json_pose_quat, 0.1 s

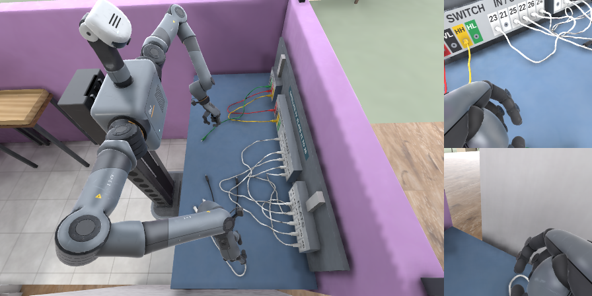R 444 -483 142, 40 11 -91, 9 -99 -8, 6, tips 17 31 108, 25 62 109, 6 44 75, -13 40 66. L 311 171 62, -20 -33 -92, -97 18 15, 6, tips 18 -31 108, 25 -63 109, 6 -44 75, -13 -40 67. Base. Camera 403 -569 984, -3 53 -85, 100 -1 -4
{"right": {"position": [0.444, -0.483, 0.142], "rotation": [0.047, -0.976, -0.036, -0.207], "gripper": 0.006, "thumb": [0.017, 0.031, 0.108], "index": [0.025, 0.062, 0.109], "middle": [0.006, 0.044, 0.075], "ring": [-0.013, 0.040, 0.066]}, "left": {"position": [0.311, 0.171, 0.062], "rotation": [0.188, 0.638, -0.744, 0.063], "gripper": 0.006, "thumb": [0.018, -0.031, 0.108], "index": [0.025, -0.063, 0.109], "middle": [0.006, -0.044, 0.075], "ring": [-0.013, -0.040, 0.067]}, "base": [0.000, 0.000, 0.000]}

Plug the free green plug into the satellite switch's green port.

{"right": {"position": [0.444, -0.482, 0.142], "thumb": [0.017, 0.030, 0.108], "index": [0.025, 0.063, 0.109], "middle": [0.006, 0.044, 0.074]}, "left": {"position": [0.290, 0.150, 0.047], "rotation": [0.190, 0.578, -0.789, 0.087], "gripper": 0.007, "thumb": [0.018, -0.030, 0.107], "index": [0.026, -0.063, 0.109]}}
